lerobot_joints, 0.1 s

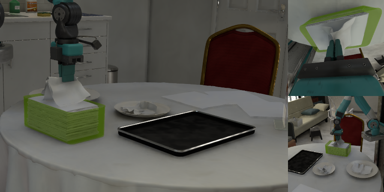R joints 27 26 132 0 22 -73, 529 -250 915, 0 0 -100, 72 -69 0, 3. Torso joints 678. Camera 768 -1665 1193, 0 97 -22, 100 1 4
{"j1.pos": 26.6, "j2.pos": 25.9, "j3.pos": 132.3, "j4.pos": 0.0, "j5.pos": 21.7, "j6.pos": -72.7, "grip.pos": 3, "t1.pos": 678.4}

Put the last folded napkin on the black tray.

{"j1.pos": 25.1, "j2.pos": 23.9, "j3.pos": 125.1, "j4.pos": 0.0, "j5.pos": 31.1, "j6.pos": -71.1, "grip.pos": 1, "t1.pos": 678.3}
